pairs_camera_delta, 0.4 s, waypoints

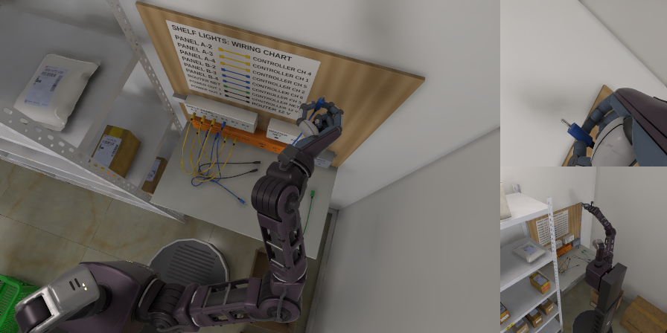R 127 -122 494, -7 -94 32, 99 -3 13, 2, tips 15 28 90, 16 48 91, 6 38 54, -9 35 48, -18 35 43. Base. Camera 1977, 1 -33 -94

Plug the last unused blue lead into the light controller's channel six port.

position x=+0 y=+0 z=+0 grip=-2 thumb thumb_x=+1 thumb_y=+4 thumb_z=-1 index index_x=+0 index_y=-3 index_z=-2 middle middle_x=+0 middle_y=+0 middle_z=+0 ring ring_x=+0 ring_y=+0 ring_z=+0 little little_x=+0 little_y=+0 little_z=+0 | base forward=+0 left=+0 turn_left=+0.0
